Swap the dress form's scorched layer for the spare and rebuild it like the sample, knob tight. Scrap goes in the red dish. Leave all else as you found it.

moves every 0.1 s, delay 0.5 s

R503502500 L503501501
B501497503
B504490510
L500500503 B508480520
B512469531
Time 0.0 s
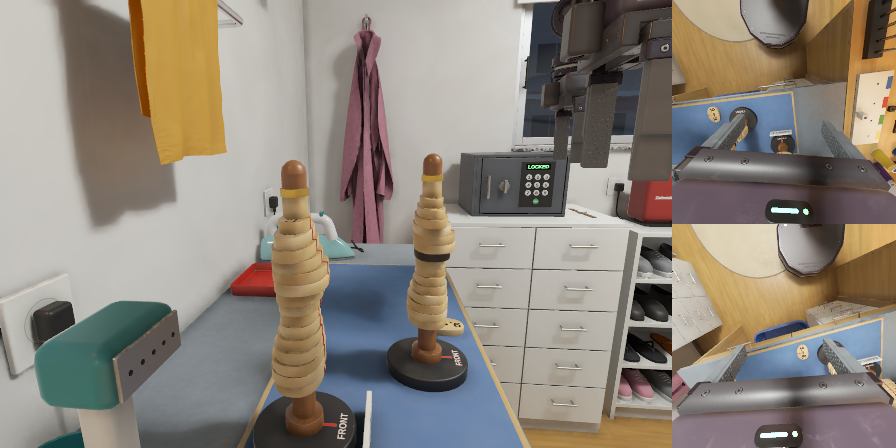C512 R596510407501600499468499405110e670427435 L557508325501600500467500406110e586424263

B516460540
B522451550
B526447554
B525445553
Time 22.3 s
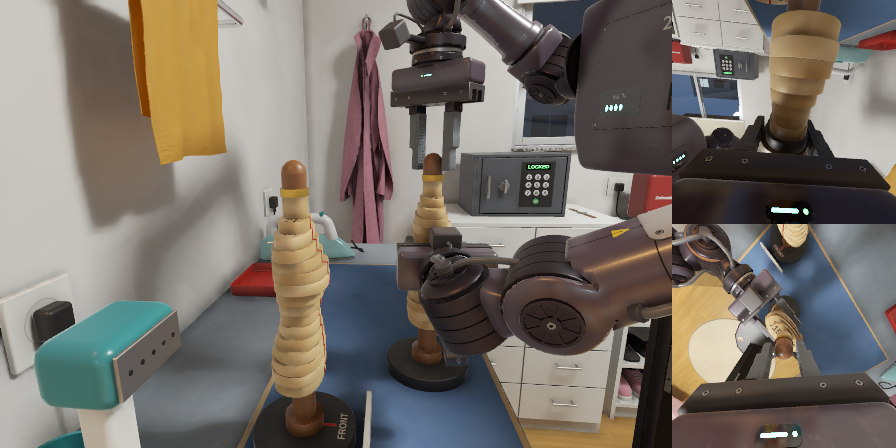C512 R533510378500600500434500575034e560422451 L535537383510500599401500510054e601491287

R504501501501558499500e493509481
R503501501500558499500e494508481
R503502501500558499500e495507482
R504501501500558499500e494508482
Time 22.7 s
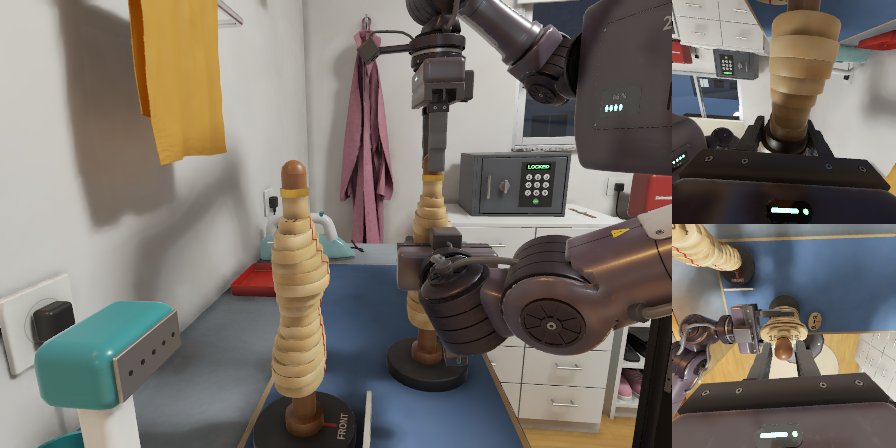C512 R533510378500600500517500599034e560423452 L535537383510500600400500510054e601491287

R504501501500558499500e494508481
R504501502501559499500e493509482
R503501501501559499500e494508481
R503501501500558499500e492510482
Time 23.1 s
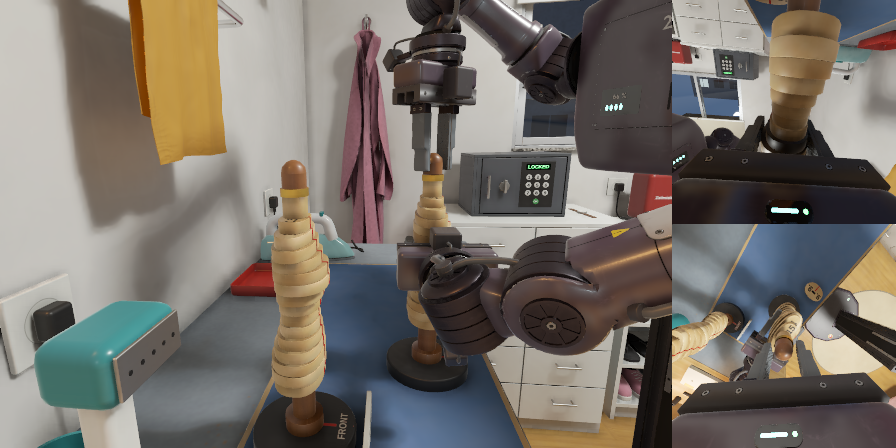C512 R533511377500600500587500550034e560423451 L535537383510500599401500510054e601491287

R504501501500558500500e493509483
R504502501500554500500e492510483
R504502501500533499500e492511483
R504502501500512499500
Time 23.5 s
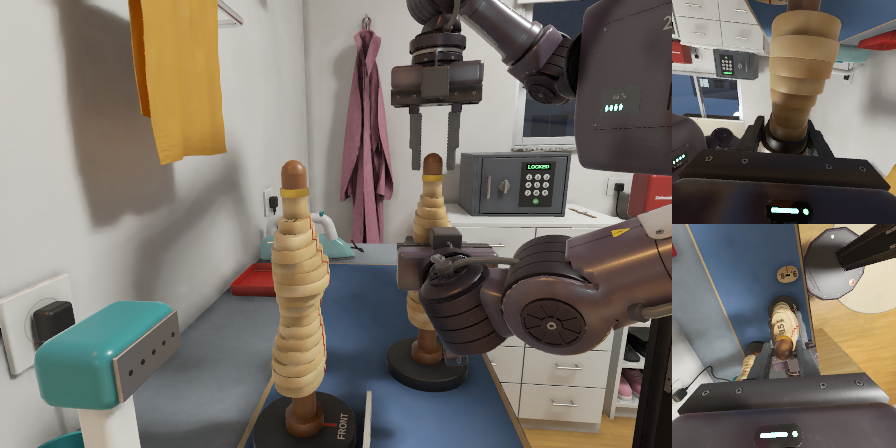C512 R533510378500600500593500463034e560423451 L535537383510500600400500510054e601491287

R504501501
hold
R503501501500500499466
hold
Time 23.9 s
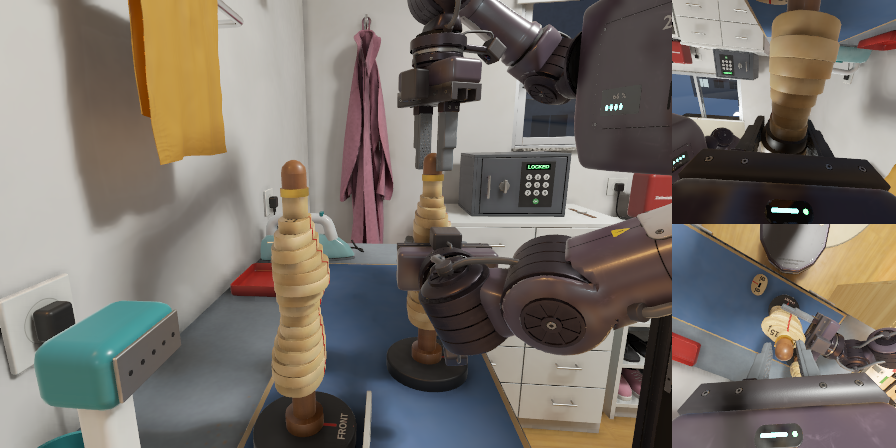C512 R533510377499600500538500407034e559424451 L535537383510500600400500510054e601491287

hold
R504501501
hold
hold
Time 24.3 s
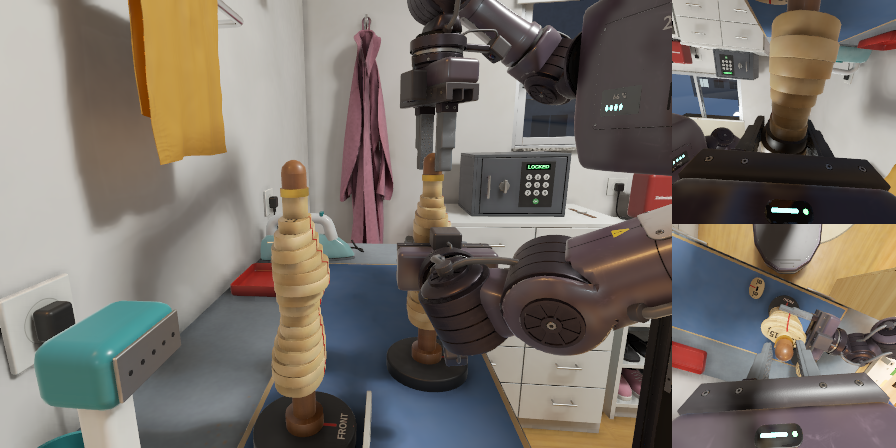C512 R533510377500600500533500406034e559424452 L535537383510500600400500510054e601491287

R504501501500496500500
R504501501500475500500
R504500501500453499500e502497480
R504499501500444499500e505494479
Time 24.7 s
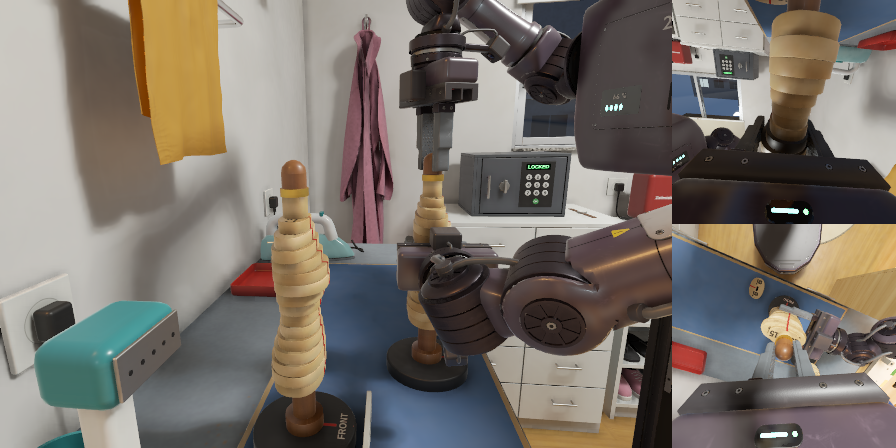C512 R533510377500600500533500406024e559424451 L535537383510500599400500510054e601491287

R504499501500443500500e505494478
R504499501500442500500e505495478
R504498501500442500500e505495477
R503498501500442500500e505496476
